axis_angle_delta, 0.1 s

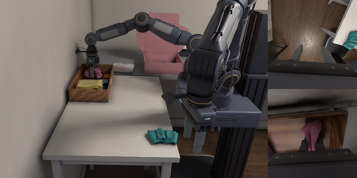R 655 -313 798, 0 0 -100, -1 -100 0, 22. L 256 558 958, 0 0 -100, 16 -99 0, 59. Base. Camera 440 1113 1371, -3 -91 -42, -100 2 3

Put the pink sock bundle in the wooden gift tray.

right position: 0.0 0.0 -0.7; rotation: -0.50 -0.87 -0.06 0.1; gripper: 2.2
left position: 0.0 0.0 0.0
